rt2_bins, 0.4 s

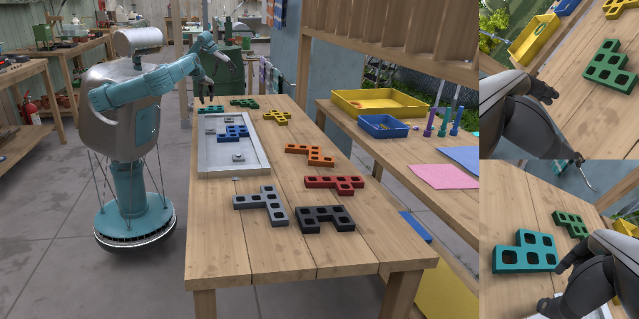R 450 110 939, 1 -1 -100, 38 93 -1, 26, tips 15 19 125, 15 75 125, 6 43 74. L 417 460 992, 0 0 -100, -98 -17 0, 96, tips 15 12 123, 21 -106 124, 4 -106 125. Base. Camera 1051 -1337 1380, -26 86 -44, 96 29 -1

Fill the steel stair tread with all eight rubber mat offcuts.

0 130 188 108 129 130 119 187 128 128 128 128 128 128 128 128 128 128 128 128 128 128 128 0 128 128 128 128 128 128 128 128 128 128 128 128
